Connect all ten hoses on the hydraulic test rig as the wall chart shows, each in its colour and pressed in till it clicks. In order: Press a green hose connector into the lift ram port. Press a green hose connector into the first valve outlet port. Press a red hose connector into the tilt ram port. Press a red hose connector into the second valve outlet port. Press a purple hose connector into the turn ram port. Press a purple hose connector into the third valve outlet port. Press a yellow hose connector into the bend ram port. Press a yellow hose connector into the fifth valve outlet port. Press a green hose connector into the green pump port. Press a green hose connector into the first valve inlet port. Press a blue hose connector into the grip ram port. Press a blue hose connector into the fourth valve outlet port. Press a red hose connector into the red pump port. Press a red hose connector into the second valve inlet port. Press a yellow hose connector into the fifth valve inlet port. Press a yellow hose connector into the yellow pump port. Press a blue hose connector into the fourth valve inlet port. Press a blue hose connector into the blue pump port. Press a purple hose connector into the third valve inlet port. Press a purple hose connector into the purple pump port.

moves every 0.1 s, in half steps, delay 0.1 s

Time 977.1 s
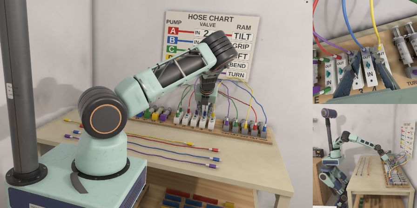C517 R566604559516578560596502472028e542517435

R445440448486518526503
R418454448483522532500
R395470452480526537503
R382484461478528539500
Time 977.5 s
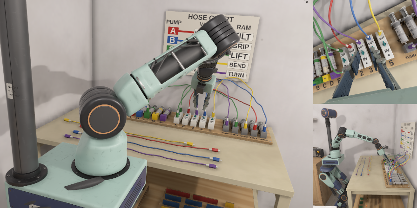C517 R555592548509586551590516458031e538507428

R381492470478528539503
R377498477478528539500
R374500479478528539500
R375500481478526539500
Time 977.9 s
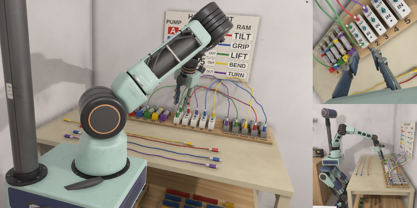C517 R529589540493593537572530437037e533500430

R375500481479526540505
R378500481481526539500
R375500481480526537500
R378500484480526537500
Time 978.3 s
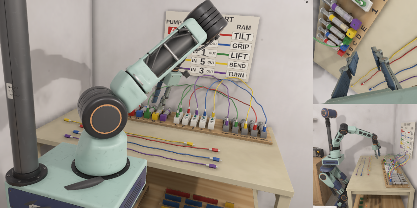C517 R502589536473593526547536420042e530499433

R375500484479528540505
R376498482481528539500
R378498481480528537500
R378502481478528539500
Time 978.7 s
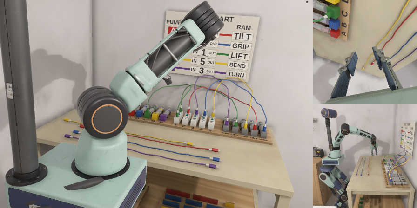C517 R476589532453586520520532407047e529500437

R379508482481528539503
R379520482481528539500
R385532483481526539500
R407544487482526537500
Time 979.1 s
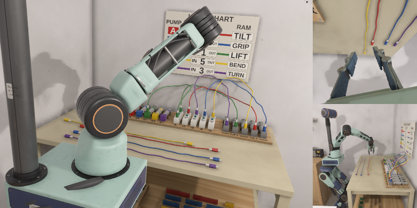C517 R449591527435573519492518402050e530504441

R424552490484524533500
R445552496489516521500
R462550499495508510500
R476544500498504507500
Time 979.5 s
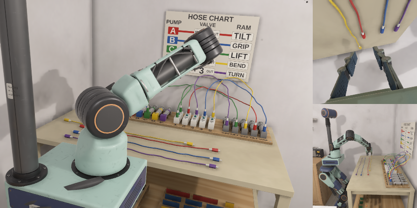C517 R432601525423560522474502404050e534517448

R486538502498504504500
R496522504
R499508501
R500502500500500500500
